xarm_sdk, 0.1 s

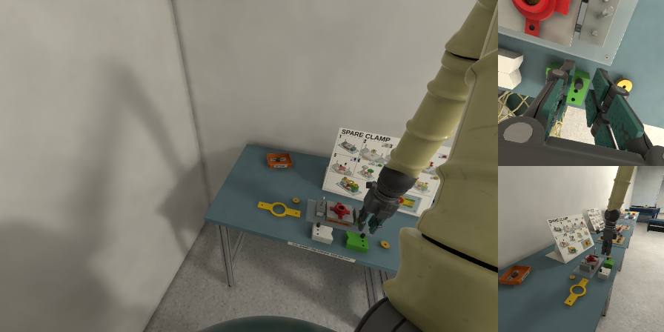R 353 -587 89, 1 -1 -100, -65 -76 0, 24. Base. Camera 129 -34 698, 72 -30 -63, -39 -92 0
arm.set_servo_cartesian([352.6, -587.1, 89.0, 180.0, -0.6, -40.6])
arm.set_gripper_position(185)
base.move(0.0, 0.0, 0.0)

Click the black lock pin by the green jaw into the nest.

arm.set_servo_cartesian([352.4, -587.7, 86.4, 179.9, -0.5, -40.6])
base.move(-0.2, 0.0, 0.0)
